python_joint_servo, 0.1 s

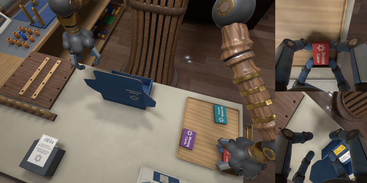R joints -38 -7 31 117 3 -110 -77, 480 -213 970, 0 -1 -100, 7 100 -1, 67, tips 0 -43 178, 44 0 179, 0 43 179, -43 0 179. L joints 8 40 45 40 -28 -72 -81, 703 530 824, 1 0 -100, -71 70 0, 60, tips 0 41 177, 40 -2 177, 3 -39 177, -39 3 177. Torso joints 618. Base. Camera 879 185 1555, -45 -16 -88, -31 95 -2
right.servo_j([-0.667, -0.121, 0.544, 2.035, 0.061, -1.927, -1.349])
right.gripper.move(0.067)
right.move_thumb(0.000, -0.043, 0.178)
right.move_index(0.044, 0.000, 0.179)
right.move_middle(0.000, 0.043, 0.179)
right.move_ring(-0.043, 0.000, 0.179)
left.servo_j([0.148, 0.692, 0.786, 0.693, -0.491, -1.253, -1.419])
left.gripper.move(0.060)
left.move_thumb(0.000, 0.041, 0.177)
left.move_index(0.040, -0.002, 0.177)
left.move_middle(0.003, -0.039, 0.177)
left.move_ring(-0.039, 0.003, 0.177)
torso.move(0.618)
base.move(0.000, 0.000, 0.000)

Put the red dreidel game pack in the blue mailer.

right.gripper.move(0.068)
right.move_thumb(0.000, -0.044, 0.178)
right.move_index(0.043, 0.000, 0.179)
right.move_middle(0.000, 0.044, 0.179)
left.servo_j([0.132, 0.684, 0.789, 0.734, -0.483, -1.281, -1.425])
left.gripper.move(0.045)
left.move_thumb(0.000, 0.036, 0.175)
left.move_index(0.032, 0.006, 0.174)
left.move_middle(-0.005, -0.032, 0.174)
left.move_ring(-0.030, -0.004, 0.174)
